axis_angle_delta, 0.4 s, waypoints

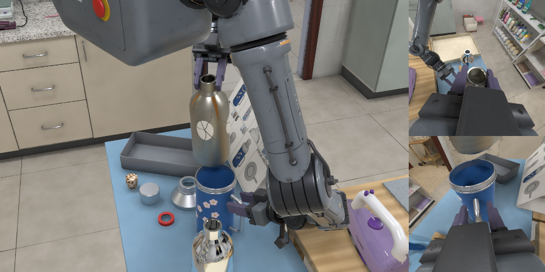R 202 -109 168, -8 90 -42, 100 9 0, 44. L 191 1 487, -66 -53 -53, -61 79 -2, 41. Base. Camera -444 -719 1030, 53 61 -59, 75 -66 -1

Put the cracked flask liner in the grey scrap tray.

right position: 0.1 -3.1 4.3; rotation: -0.28 0.14 0.95 0.3
left position: 0.2 6.7 -1.6; rotation: 0.16 -0.56 -0.81 17.2; gripper: 2.7
base: 0.0 0.0 0.0
